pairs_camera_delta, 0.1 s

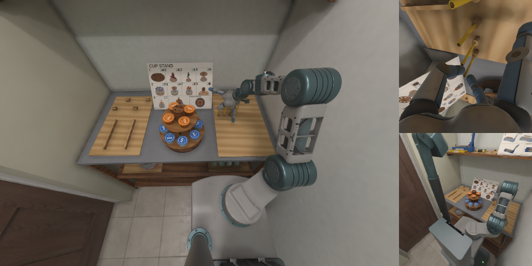R 136 -174 855, -39 14 91, -69 61 -39, 12, tips 0 -15 158, 124 0 138, 0 16 158, -124 0 138. Base. Camera 730, 0 -54 -84

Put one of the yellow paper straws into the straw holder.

position x=+0 y=+0 z=+0 rotation rx=-0.1 ry=+0.0 rz=+0.1 grip=-9 thumb thumb_x=+0 thumb_y=+6 thumb_z=+0 index index_x=+0 index_y=+0 index_z=+0 middle middle_x=+0 middle_y=-5 middle_z=+0 ring ring_x=+0 ring_y=+0 ring_z=-1 | base forward=+0 left=+0 turn_left=+0.0
